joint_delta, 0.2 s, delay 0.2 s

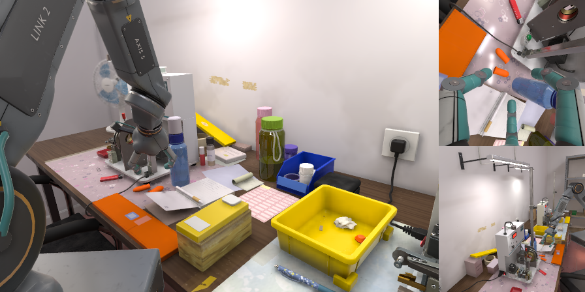R joints -80 35 119 -62 -23 107, 84 563 120, -21 57 -79, 68 67 30, 76, tips 0 -47 147, 40 23 146, -40 23 146. Torso joints 439. Camera 292 -183 406, -1 95 -32, 100 0 -5

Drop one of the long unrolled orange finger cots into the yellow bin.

R442613368314498604501t500500500i500500500m500500500
